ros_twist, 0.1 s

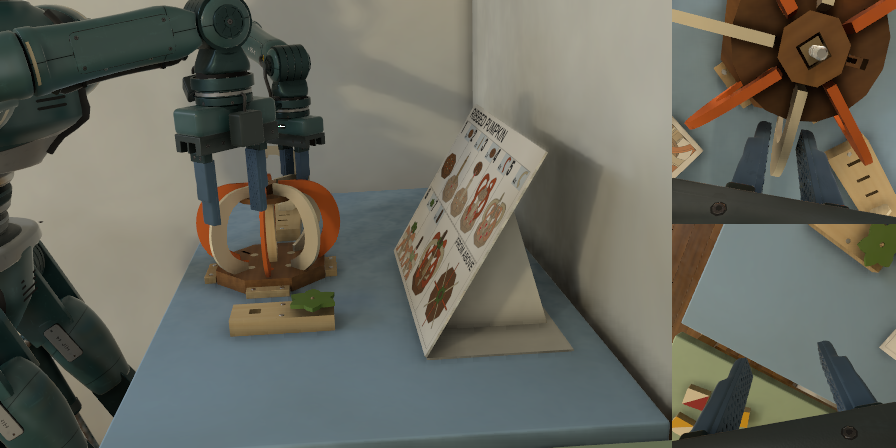R 440 -377 229, 0 0 -100, 70 71 0, 58. L 488 63 144, -1 -1 -100, -72 70 0, 24. Base. Camera 558 -1210 455, 0 96 -29, 100 -1 -6

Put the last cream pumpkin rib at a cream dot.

right_twist: {linear: {x: 0.000, y: 0.000, z: 0.000}, angular: {x: 0.00, y: 0.00, z: 0.00}}
right_gripper: {position: 0.058}
left_twist: {linear: {x: 0.004, y: 0.008, z: 0.133}, angular: {x: 0.08, y: -0.03, z: -0.08}}
left_gripper: {position: 0.024}
cmd_vel: {linear: {x: 0.000, y: 0.000}, angular: {z: 0.00}}
